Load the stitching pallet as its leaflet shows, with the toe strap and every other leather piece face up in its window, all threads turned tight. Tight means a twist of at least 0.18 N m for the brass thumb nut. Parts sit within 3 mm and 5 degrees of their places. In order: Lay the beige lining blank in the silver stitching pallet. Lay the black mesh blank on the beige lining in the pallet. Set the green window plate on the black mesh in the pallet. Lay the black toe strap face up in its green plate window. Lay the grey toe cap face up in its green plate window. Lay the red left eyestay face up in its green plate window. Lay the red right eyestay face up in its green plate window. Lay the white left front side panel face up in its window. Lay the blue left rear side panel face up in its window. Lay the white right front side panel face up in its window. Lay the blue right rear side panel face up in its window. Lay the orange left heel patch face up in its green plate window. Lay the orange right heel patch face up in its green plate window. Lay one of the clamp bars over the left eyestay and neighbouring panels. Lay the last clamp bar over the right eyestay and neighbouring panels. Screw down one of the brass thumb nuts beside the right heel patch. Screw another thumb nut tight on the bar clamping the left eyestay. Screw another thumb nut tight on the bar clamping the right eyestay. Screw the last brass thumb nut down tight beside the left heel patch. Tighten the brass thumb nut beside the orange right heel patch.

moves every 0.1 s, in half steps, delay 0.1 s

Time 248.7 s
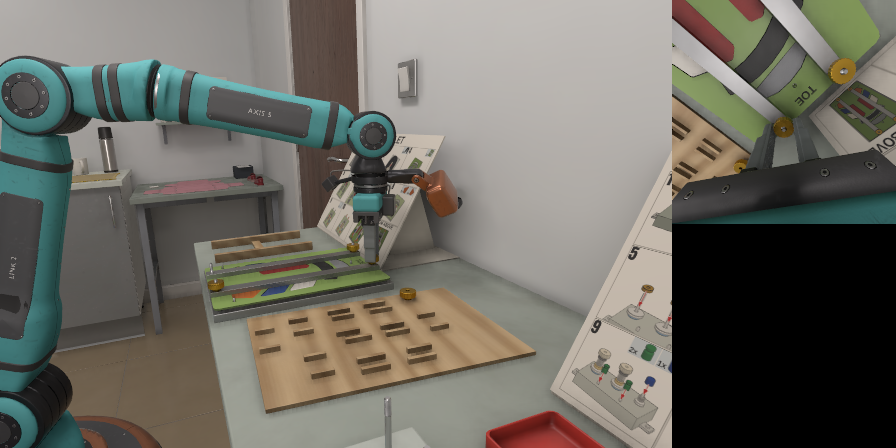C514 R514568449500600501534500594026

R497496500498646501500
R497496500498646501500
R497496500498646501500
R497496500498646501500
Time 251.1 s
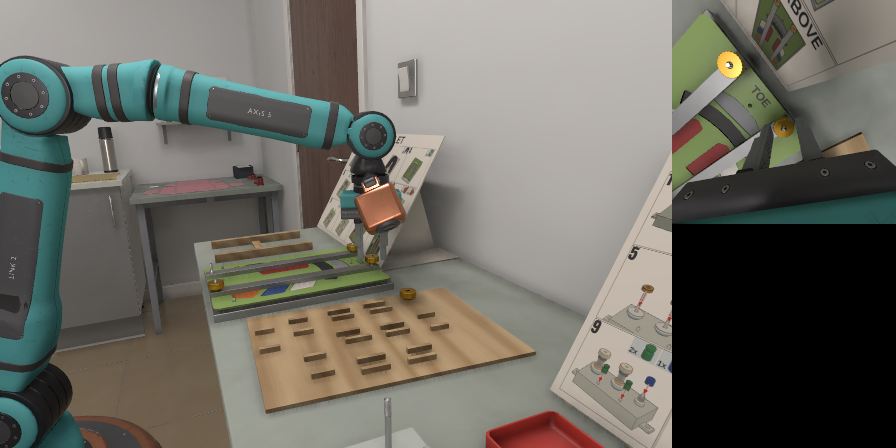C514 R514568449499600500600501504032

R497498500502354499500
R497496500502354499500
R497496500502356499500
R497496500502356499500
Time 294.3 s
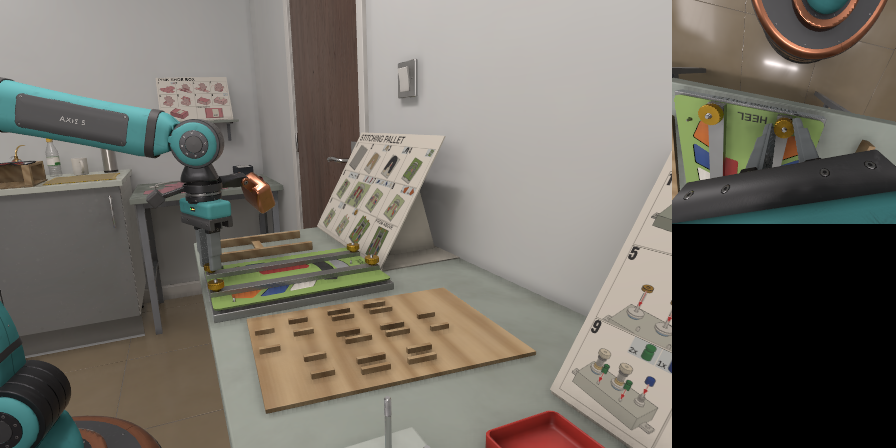C514 R437568446499600500437499577026

R500500500499636498500
R500500500499636498500
R500500500499636498500
R500500500499636498500
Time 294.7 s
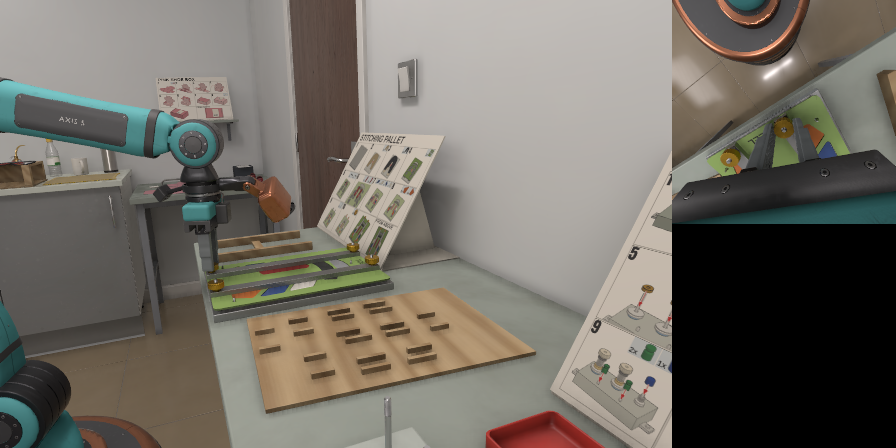C514 R436568446499600501509500600026

R499500498499634498500
R499500498499634498500
R499500498497634500500
R499500498498636501500
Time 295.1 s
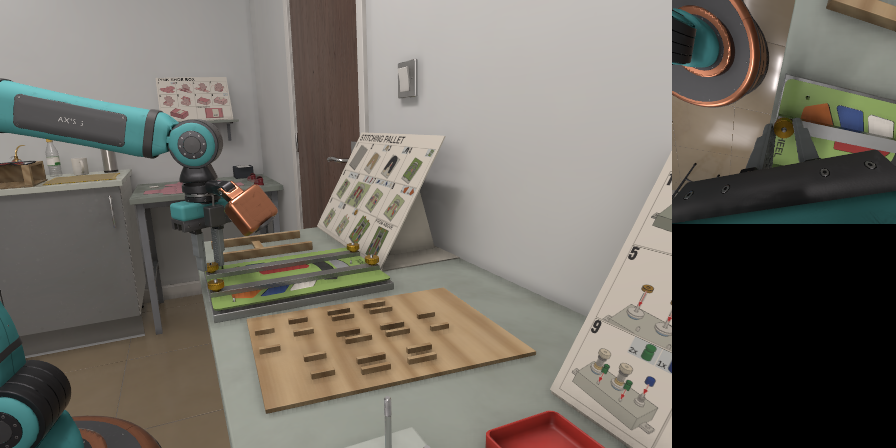C514 R437568446500600501576500565026

R499500498500636500500
R499500498500636500500
R499500498500636500500
R499500498500636500500
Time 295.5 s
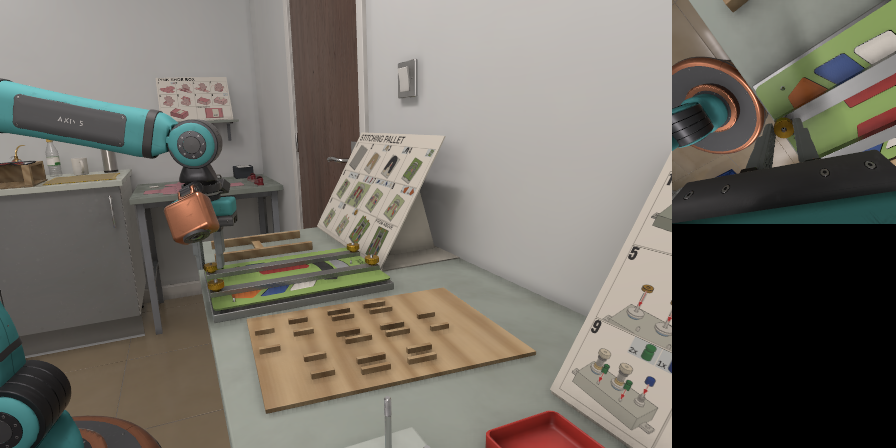C514 R437568446500600500600500494026

R499500498500634500500
R499500498501634502500
R499500498501628502500
R499500498501592502500
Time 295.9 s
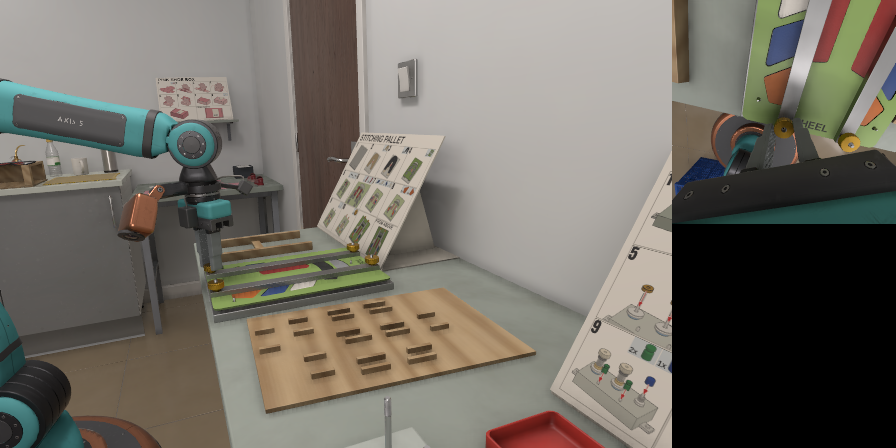C514 R437568446501600500568500426026

R499500498500552500500
hold
hold
hold
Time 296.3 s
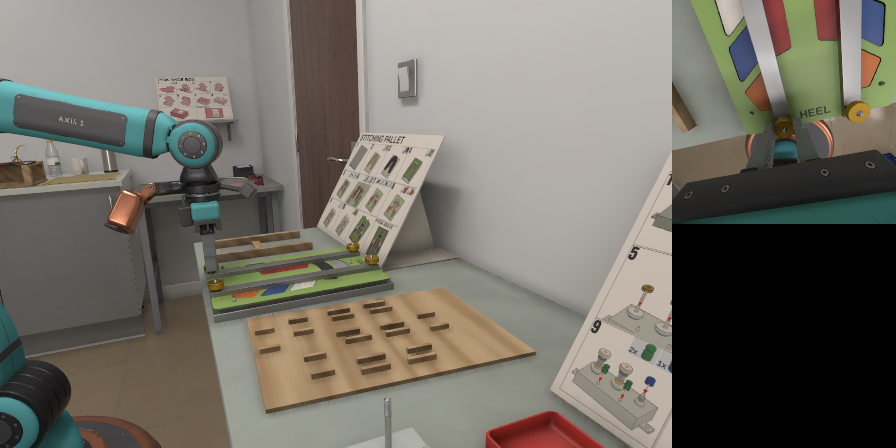C514 R437568446500600500533500406026

hold
R499500498500452500510
R499500498500406500506
R499500498500370500500
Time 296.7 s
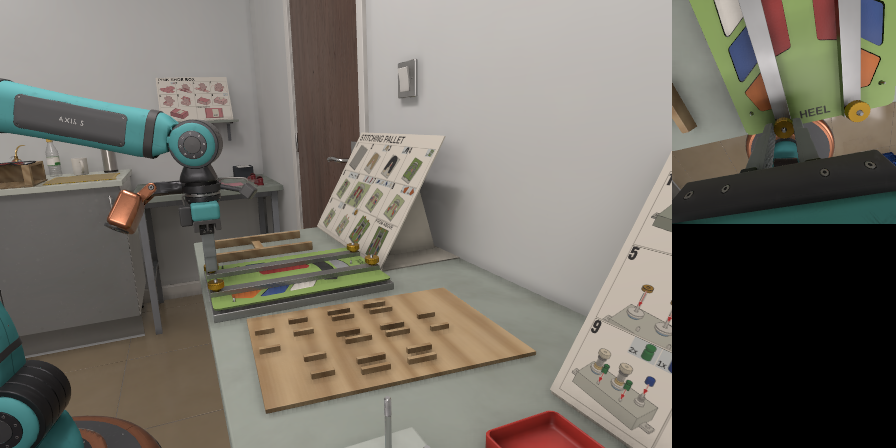C514 R437568446500600500536500407026

R499500498500358500500
R499500498500352500500
R499500498500352500500
R499498498502352499500
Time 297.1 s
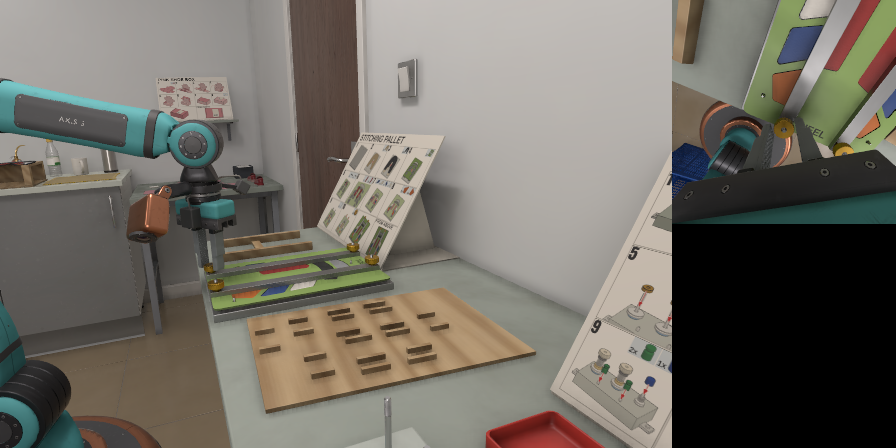C514 R437568446499600500590501457032

R497496500500354497500
R497496500500354497500
R497498500500354497500
R499498498500354500500
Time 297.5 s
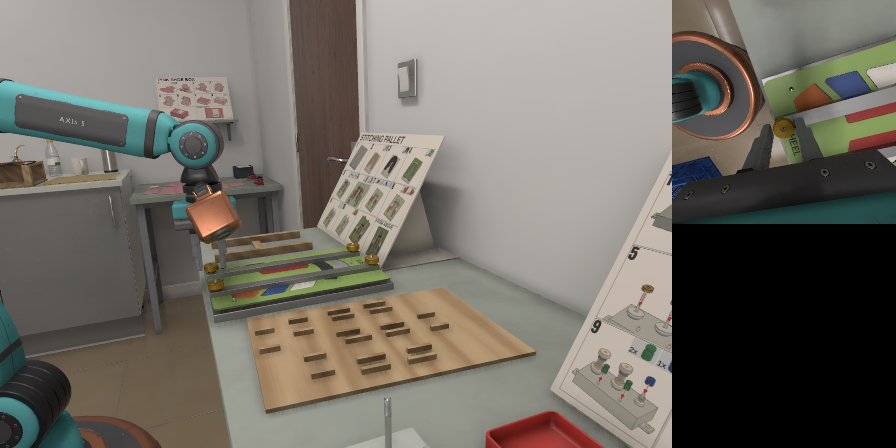C514 R437568446500600500592500538032

R499498498500354500500
R499498498500354500500
R499498498502354499500
R499498498502354499500
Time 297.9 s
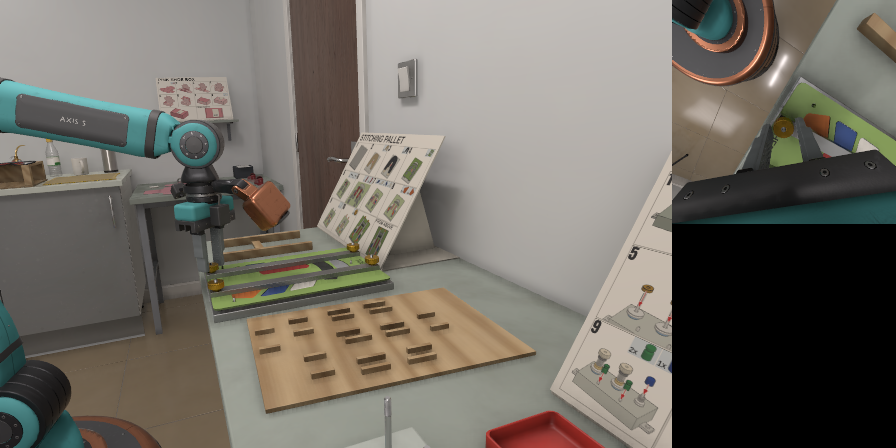C514 R437568446499600500534501594032

R499498498502354499500
R497498500500354500500
R497498500500354500500
R499498498501354502500
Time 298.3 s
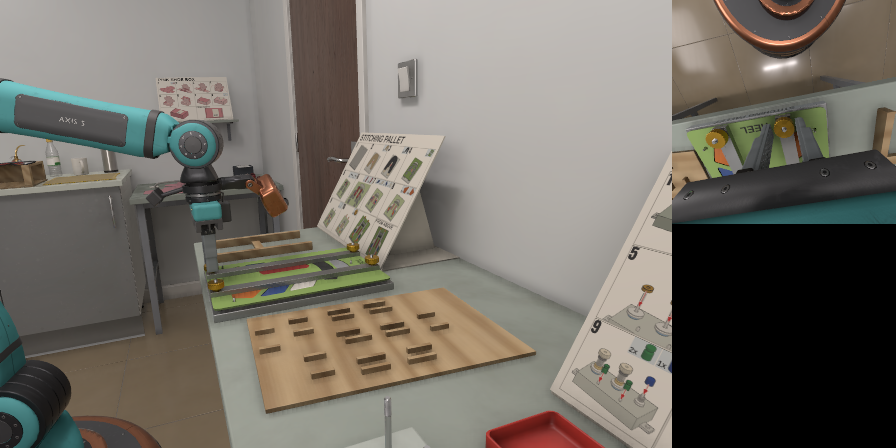C514 R437568446500600499453501588032

R499498498501354502500
R499498498501354502500
R499498498500356500500
R499498498500356500500
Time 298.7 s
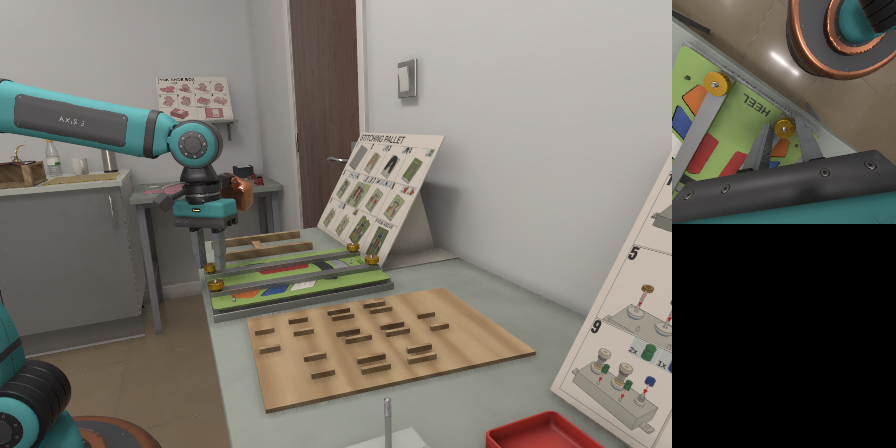C514 R437568446500600500403500525032

R499498498500354500500
R497498500498354501500
R497498500498362501500
R498498501498400501500
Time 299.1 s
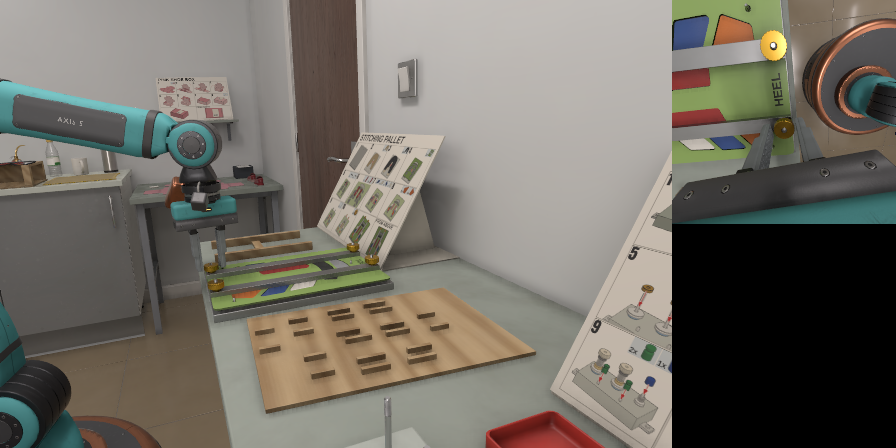C514 R437568446501600500416501446032

hold
hold
R499498498501494502500
hold
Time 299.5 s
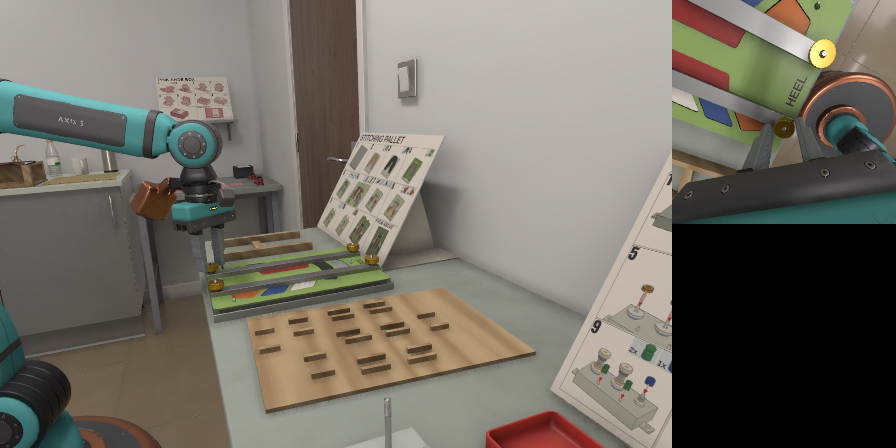C514 R437568446501600500447500415032

R499498498500500500500
hold
hold
hold
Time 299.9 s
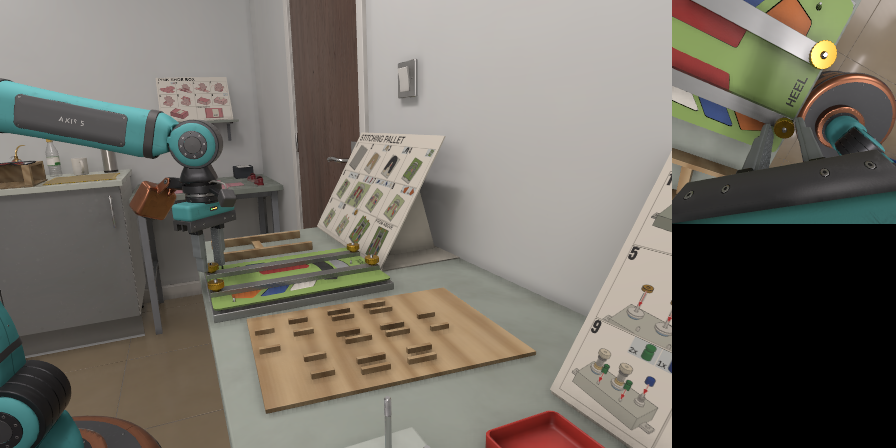C514 R437568446500600500447500415032

R499498498500542500489
R499498498500586500500
R499498498500620500500
R499498498502632499500
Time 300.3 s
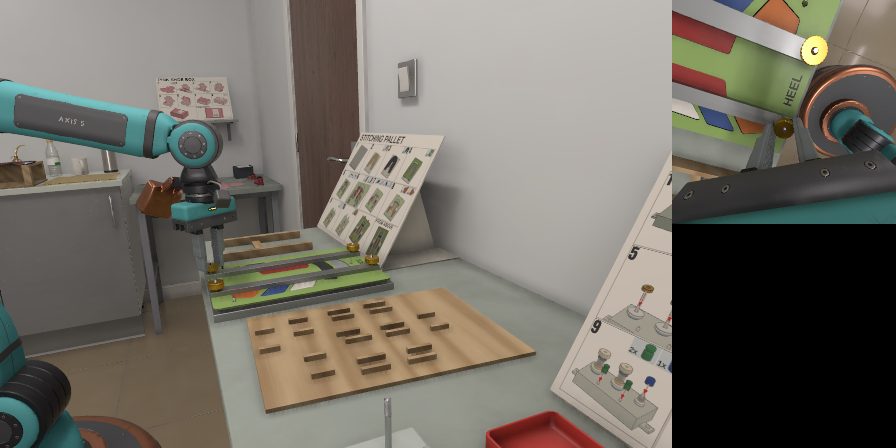C514 R437568446500600499433500426026

R499498498502634499500
R499498498502636499500
R499498498500636500500
R499498498499636498500
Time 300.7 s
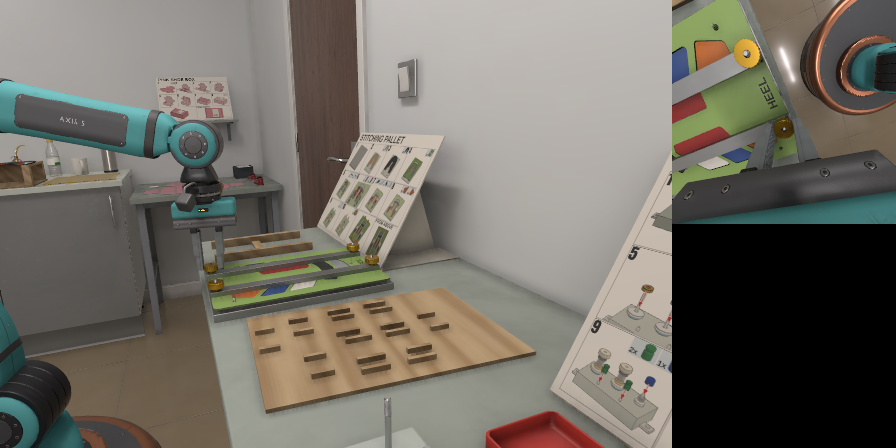C514 R437568446499600500400499492026

R499498498499636498500
R499498498499634498500
R499498498499634498500
R499498498499634498500
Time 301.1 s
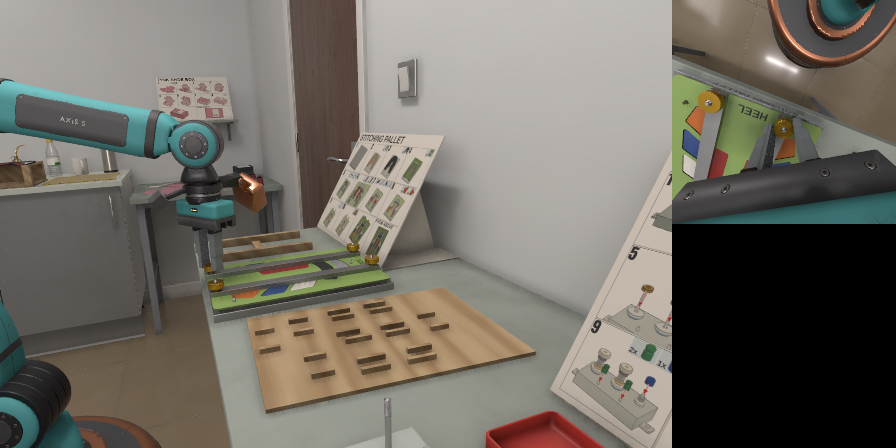C514 R437568446499600500423499564026

R499498498499636498500
R499498498499636498500
R499498498499636498500
R499498498499636498500
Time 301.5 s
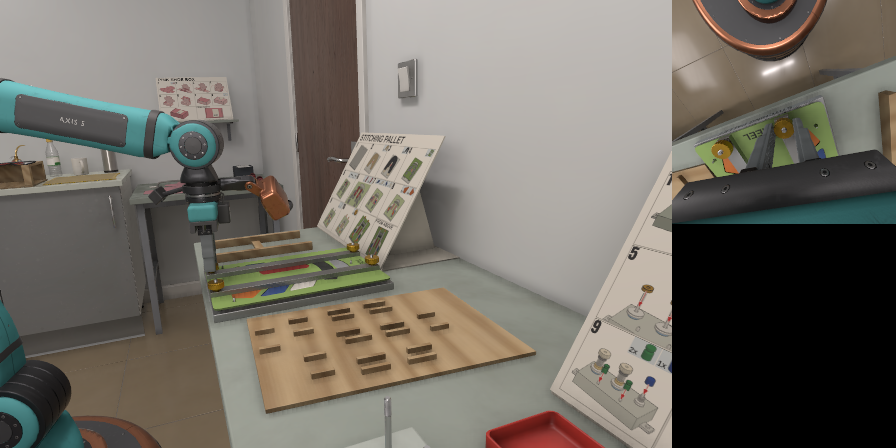C514 R436568446499600501490499599026

R499498498497636500500
R499498498497636500500
R499498498498634501500
R499498498498634501500
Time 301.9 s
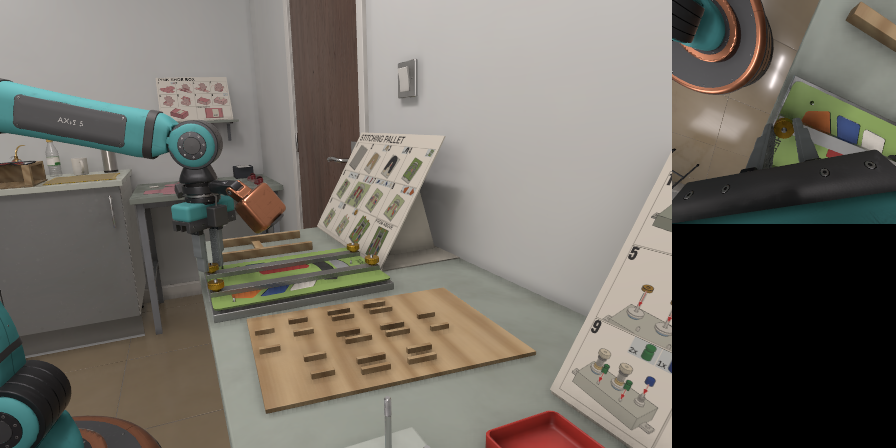C514 R437568446500600501562499578026

R499498498498636501500
R499498498498636501500
R499498498498636501500
R499498498500636500500
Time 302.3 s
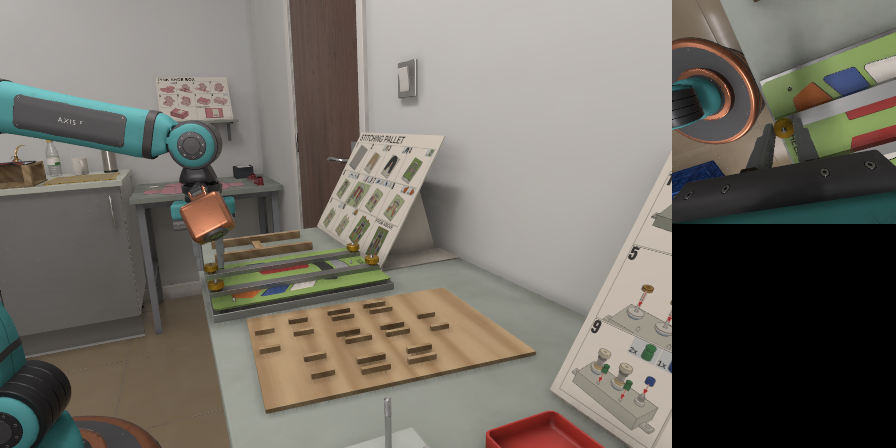C514 R437568446500600501599500513026

R499498498500636500500
R499498498500636500500
R499498498501634502500
R499498498501628502500
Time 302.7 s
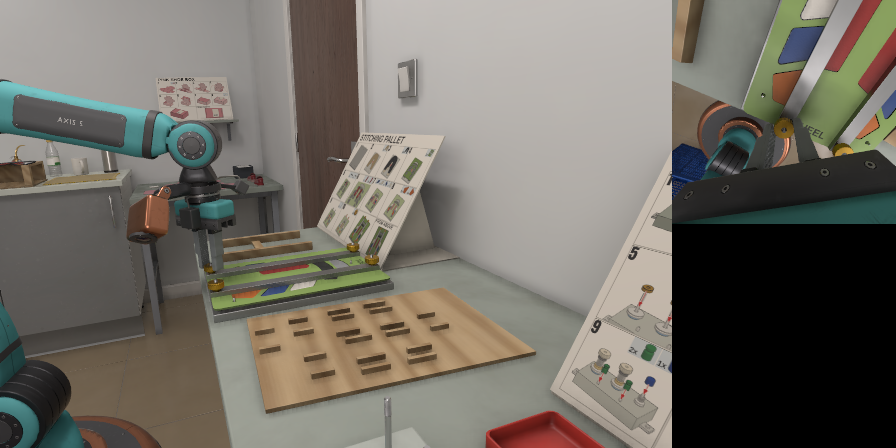C514 R437568446501600500580499440026

R499498498501592502500
R499496498501552502500
hold
hold
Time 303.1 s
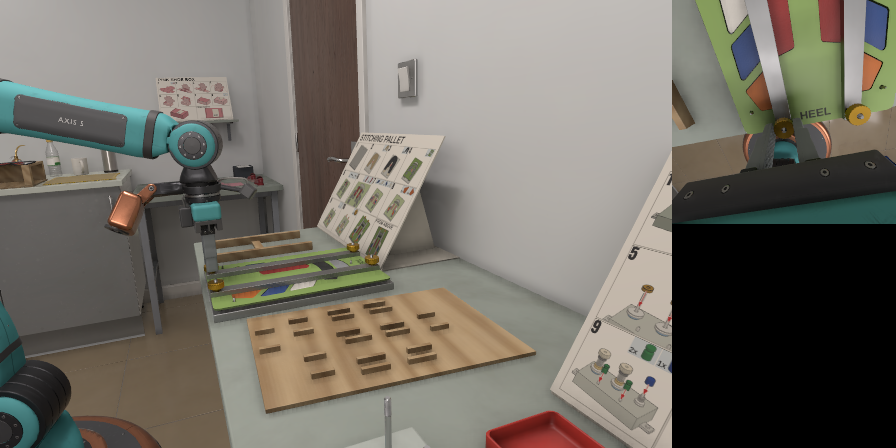C514 R437568446500600500535500406026

hold
hold
R499498498500456500510
R499498498500410500506
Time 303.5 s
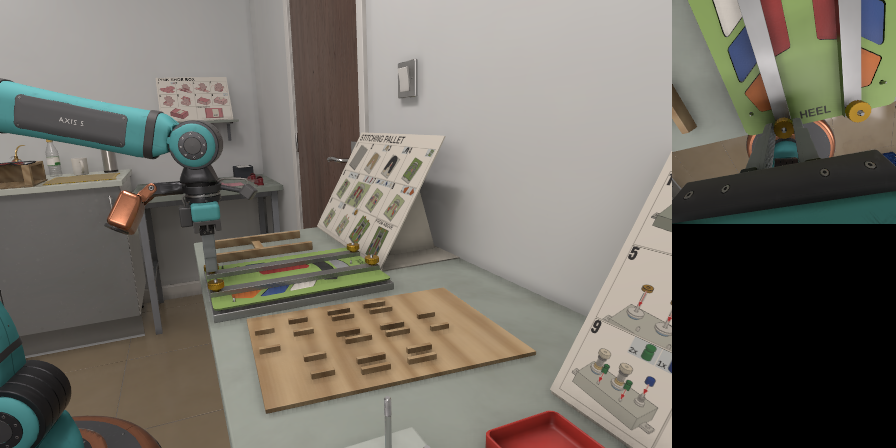C514 R437568446500600500533500406027

R499498498500376500500
R497498500500364500500
R497498500500360500500
R497498500499358498500
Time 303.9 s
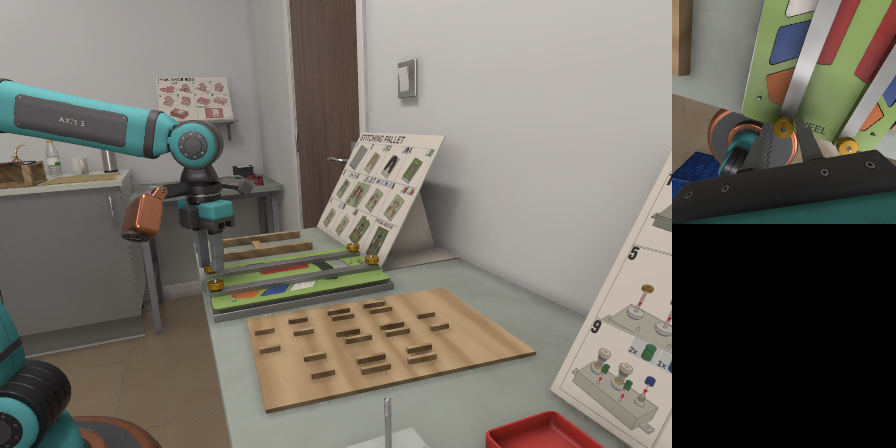C514 R437568446499600500584501446032

R499498498500358497500
R499498498502360499500
R499498498500360500500
R497498500500360500500
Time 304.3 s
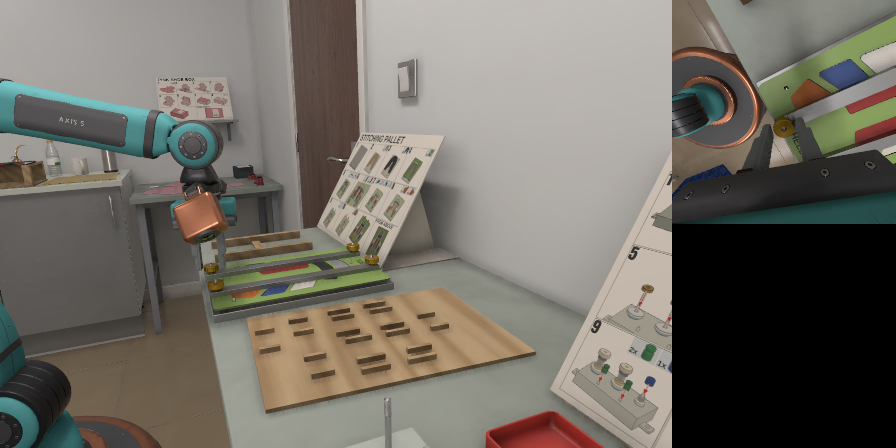C514 R437568446499600500597500523032

R497498500502358499500
R497498500502358499500
R499498498502360499500
R499498498502360499500
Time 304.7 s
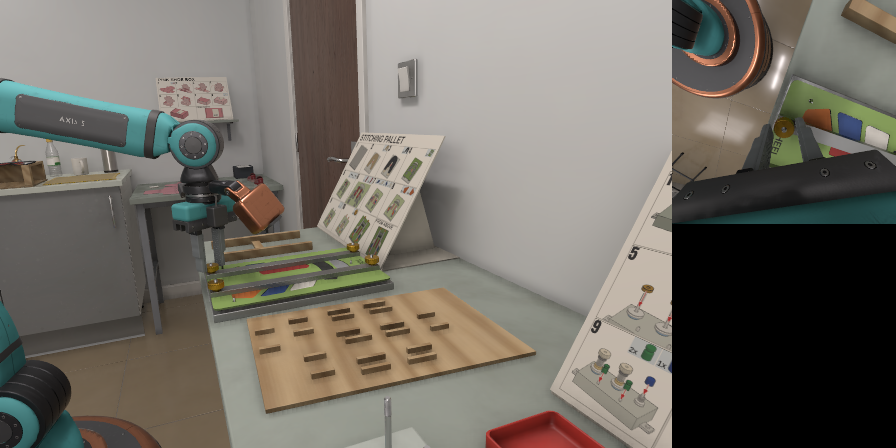C514 R437568446499600500551500586032

R499498498502360499500
R499498498502358499500
R499498498500358500500
R499498498500360500500
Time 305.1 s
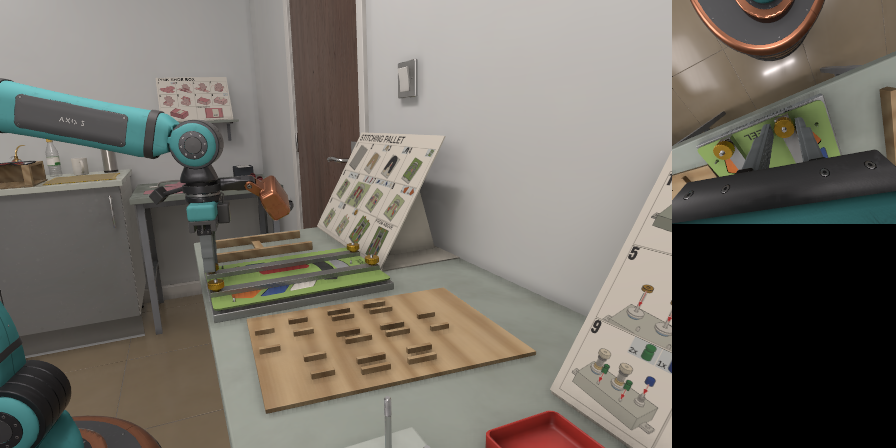C514 R437568446500600500473500596032

R499498498500360500500
R499498498500360500500
R497498500501360502500
R497498500501360502500
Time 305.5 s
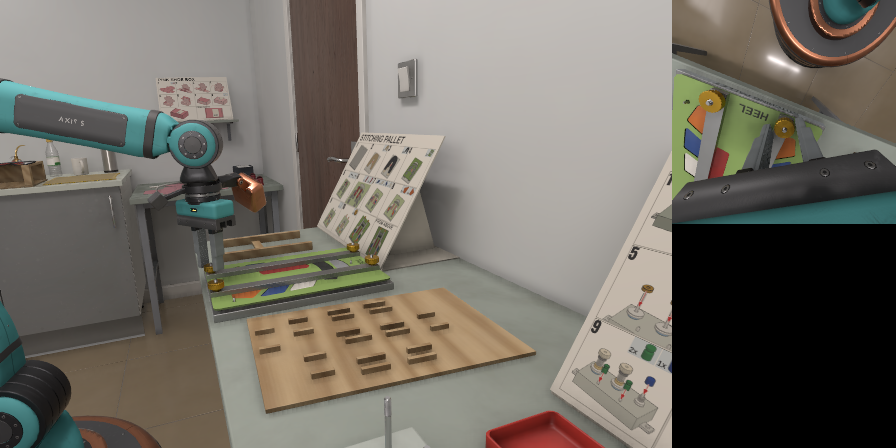C514 R437568446500600499412501548032

R499498498501358502500
R499498498500366500500
R500498500500404500500
R500498500500446500500
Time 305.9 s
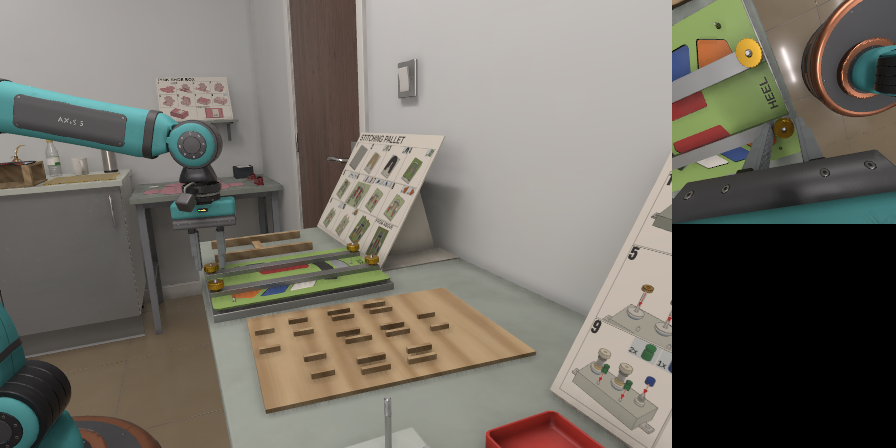C514 R437568446501600500404500472032

hold
hold
R497498500
hold
R497498500500524500483
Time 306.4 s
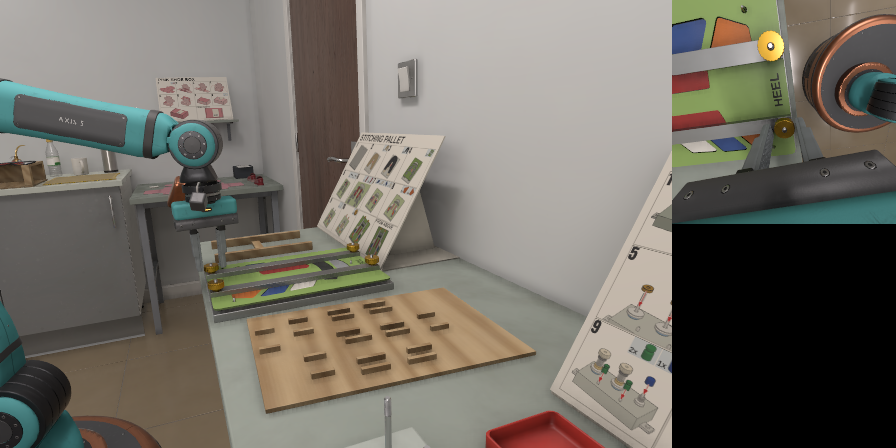C514 R437568446500600500409500458032

R497498500500566500500
R499498498500604500500
R499498498500628500500
R499498498500636500500
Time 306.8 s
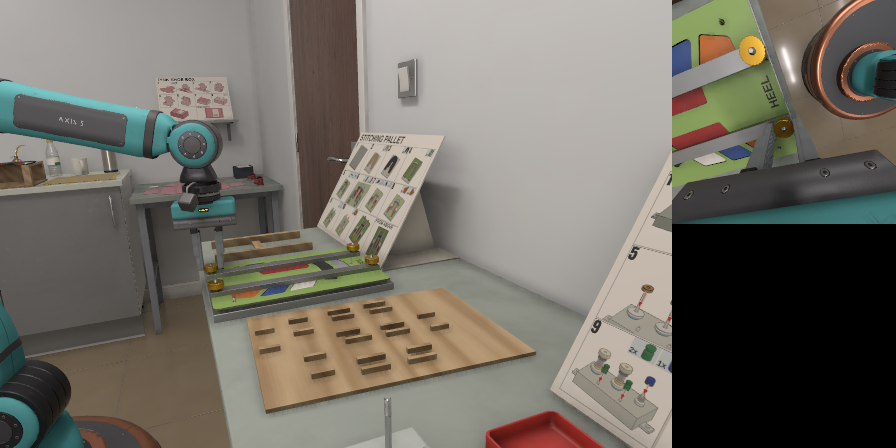C514 R437568446500600500401500485026

R499498498500638500500
R499498498500638500500
R499498498500638500500
R499498498499638498500
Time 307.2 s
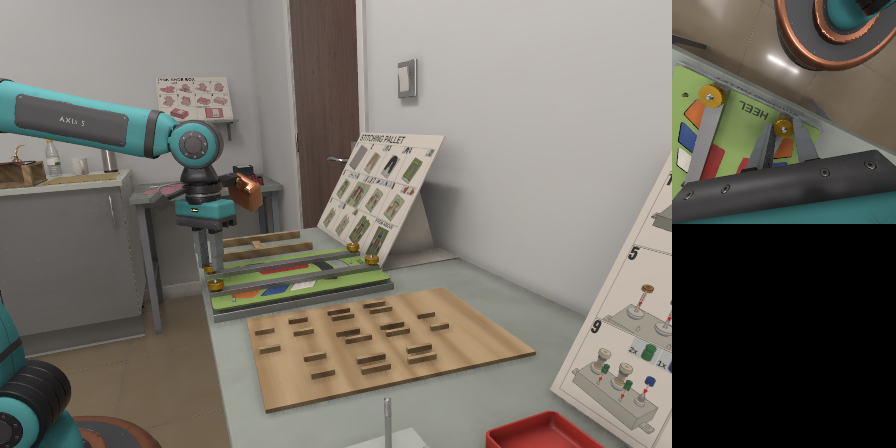C514 R437568446499600500419500558026

R499498498499638498500
R499498498499638498500
R499498498499638498500
R499498498499638498500
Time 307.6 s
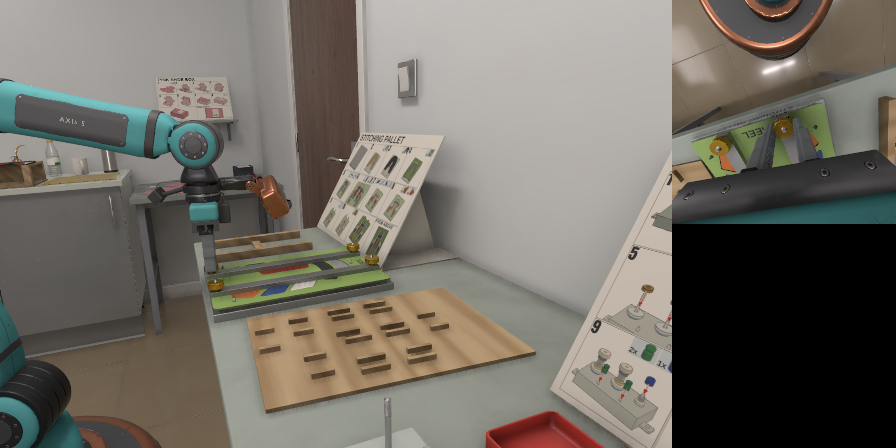C514 R437568446499600500484500599026

R499498498499638498500
R499498498499638498500
R499498498498638501500
R499498498498638501500
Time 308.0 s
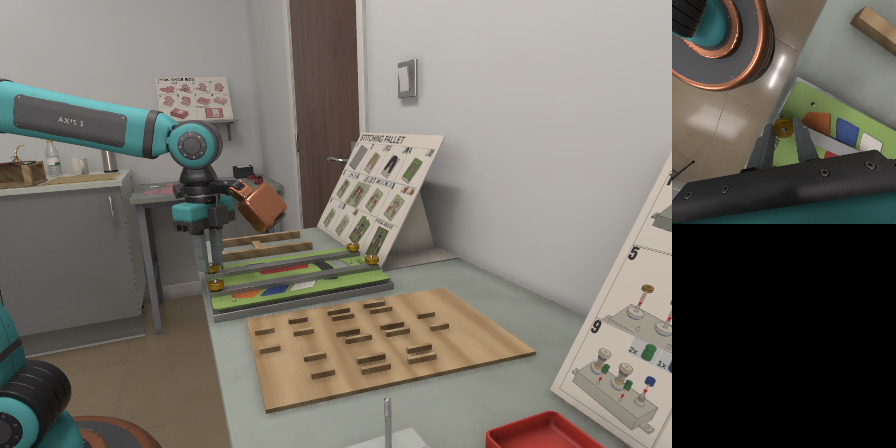C514 R437568446500600501559499581026

R499498498498638501500
R499498498498638501500
R499498498498638501500
R499498498500632500500
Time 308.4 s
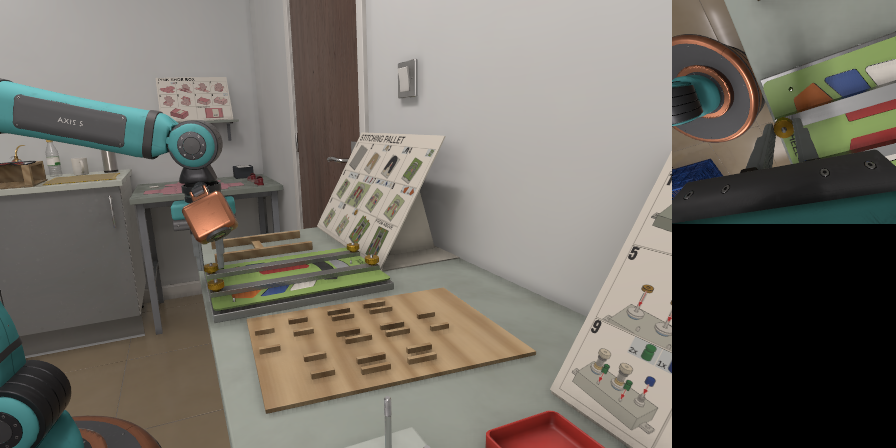C514 R437568446500600501599500516026

R499498498500620500500
R499498498500604500500
R499498498501590502500
R499498498501578502500
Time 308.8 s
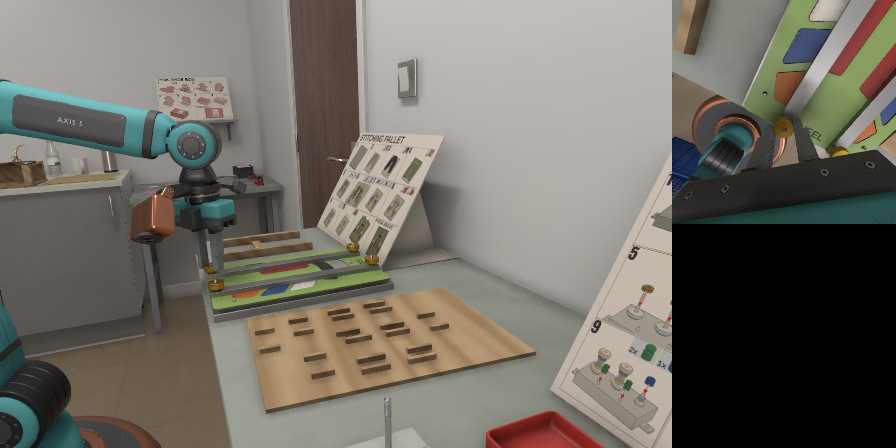C514 R437568446501600500586499449026

R499498498501574502500
R499498498500560500500
hold
hold
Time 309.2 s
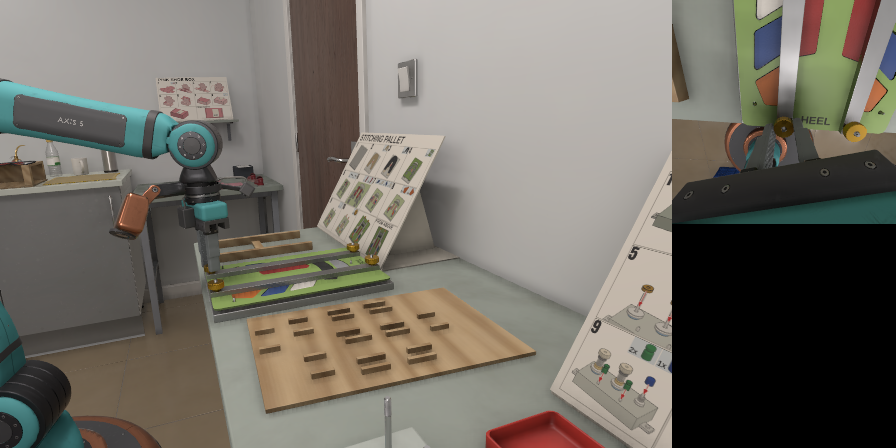C514 R437568446500600500557500418026

R499498498500506500500
hold
hold
R499498498500524500500
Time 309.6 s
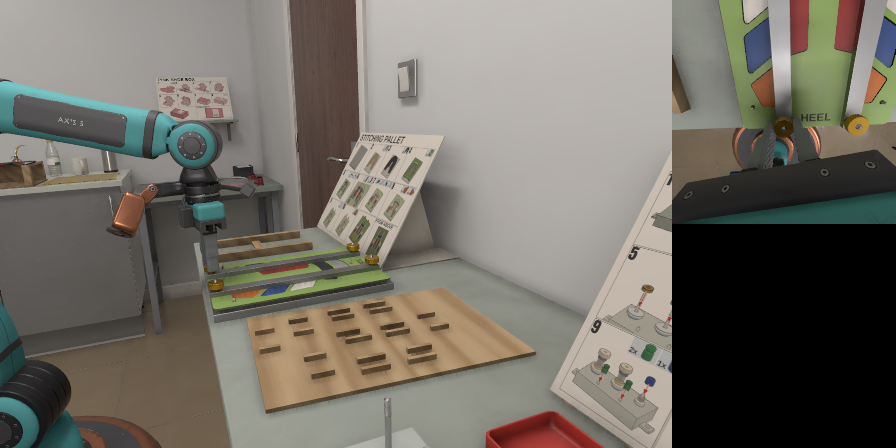C514 R437568446500600500551500414026

R499498498500544500500
R499498498500542500500
hold
R499498498500512500500
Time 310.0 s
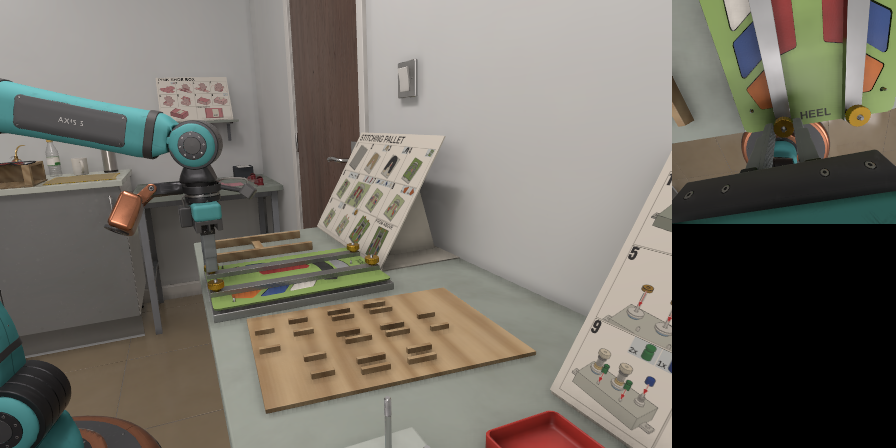C514 R436568446500600500537500407026

hold
hold
hold
R499498498500502500510
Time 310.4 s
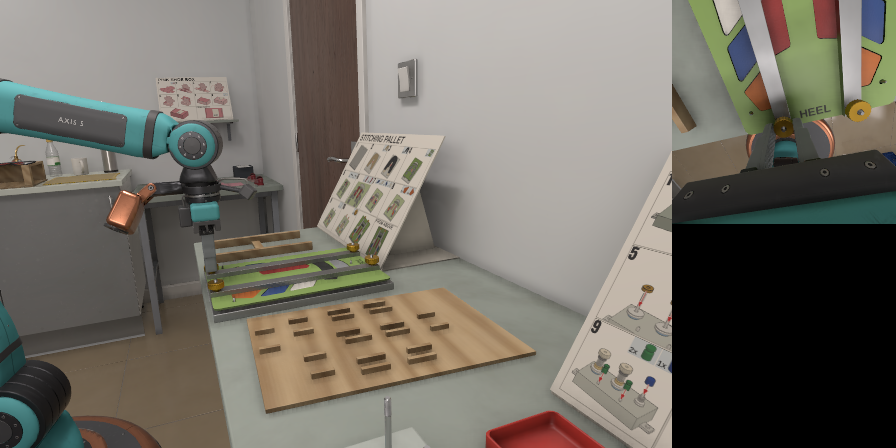C514 R436568446500600500533500405026

hold
hold
hold
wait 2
R500482500
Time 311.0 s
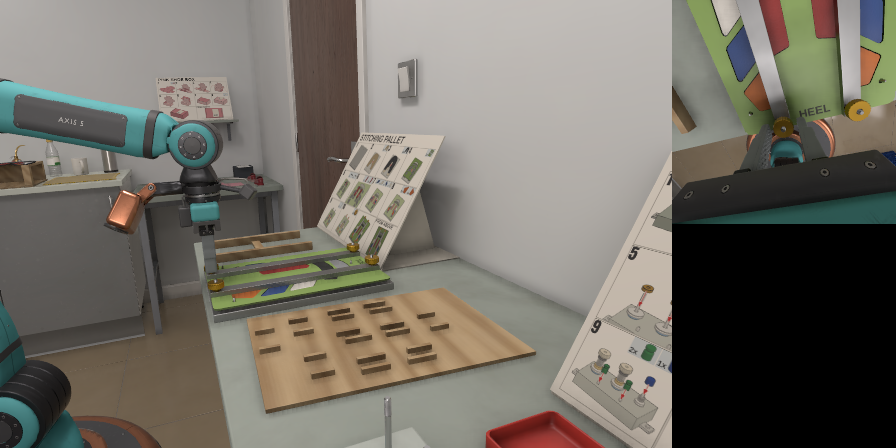C514 R436568446500600500532500405036

R499466498502492499500
R501454494502464499500
R501454489500432500500
R505458481500408500500
